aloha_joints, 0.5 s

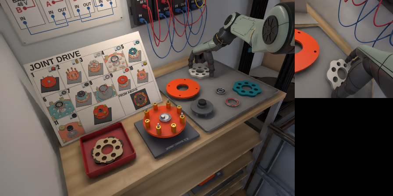R joints 32 47 33 32 -57 -59, 752 -296 26, 2 0 -100, 97 25 2, 68, tips 20 -4 149, 20 113 150, 8 53 77, -13 49 70. Torso joints 681. Base. Camera 155 265 504, 72 -31 -62, -48 -87 -11
[0.559, 0.824, 0.579, 0.563, -0.990, -1.028, 0.59, 0.020, -0.004, 0.149, 0.020, 0.113, 0.150, 0.008, 0.053, 0.077, -0.013, 0.049, 0.070, 0.681, 0.000, 0.000, 0.000]

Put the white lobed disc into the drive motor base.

[0.549, 0.699, 0.962, 0.530, -1.247, -0.958, 0.46, 0.020, 0.010, 0.151, 0.020, 0.100, 0.152, 0.008, 0.053, 0.076, -0.013, 0.052, 0.067, 0.681, 0.000, 0.000, 0.000]
